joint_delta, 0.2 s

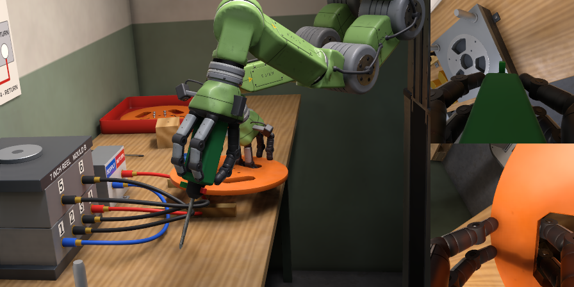R joints -37 -15 56 48 101 163 95, 317 -51 68, -34 -37 -87, 59 64 -50, 24, tips 19 -11 143, 18 29 144, -18 29 144, -18 -14 144. L joints 42 -18 67 72 40 -118 49, 443 524 251, 31 28 -91, -56 -72 -42, 35, tips 19 25 146, 18 -26 146, -18 -25 146, -18 24 146. Torso joints 809. Base. Camera 392 1546 617, 2 -95 -30, -100 0 -7

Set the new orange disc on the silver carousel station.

R489436550534490459427485t500527483i500455478m500455478r500541472 L500498502502501498501485t499464482i500549471m500548471r500453472 B500500500
